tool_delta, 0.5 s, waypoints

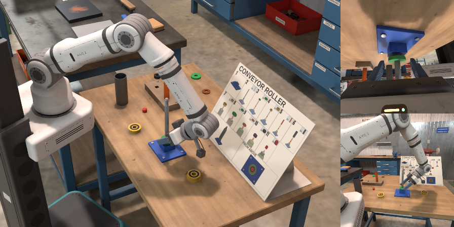R -12 1081 1353, -55 64 54, -71 0 -71, 67. Camera 1943, 0 59 81, 100 0 0

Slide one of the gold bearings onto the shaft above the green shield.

R595537376539500532500
